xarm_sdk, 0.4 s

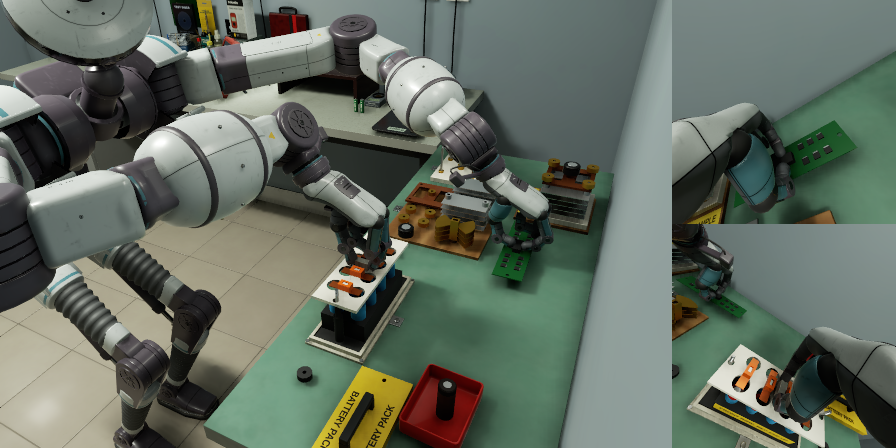R 726 -17 125, 2 -1 -100, 100 -5 2, 9, tips 23 39 153, 23 80 155, 9 56 79. L 955 259 29, 6 1 -100, -100 -5 -6, 3, tips 25 -41 133, 28 -72 135, 9 -56 79. Base. Camera 1040 -680 674, -40 74 -54, 89 45 -5
right.set_servo_cartesian([725.7, -17.3, 124.6, 178.8, 0.3, 87.0])
right.set_gripper_position(64)
right.move_thumb(22.7, 38.5, 152.6)
right.move_index(23.4, 79.8, 154.6)
right.move_middle(8.9, 55.9, 78.9)
left.set_servo_cartesian([954.9, 259.4, 28.7, -176.7, 0.2, -87.3])
left.set_gripper_position(18)
left.move_thumb(25.0, -41.1, 132.8)
left.move_index(27.8, -72.3, 134.9)
left.move_middle(8.7, -55.7, 79.1)
base.move(0.0, 0.0, 0.0)

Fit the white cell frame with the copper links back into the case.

right.set_servo_cartesian([726.2, -15.9, 121.9, 178.9, 0.3, 87.0])
right.set_gripper_position(0)
right.move_thumb(24.6, 49.5, 149.6)
right.move_index(25.2, 69.4, 151.2)
right.move_middle(9.0, 55.1, 79.6)
left.set_servo_cartesian([954.9, 259.6, 28.6, -176.9, 0.2, -87.2])
left.set_gripper_position(0)
left.move_thumb(25.9, -47.2, 130.7)
left.move_index(28.9, -64.8, 130.9)
left.move_middle(8.7, -54.9, 79.7)
base.move(-0.1, 0.0, 0.0)
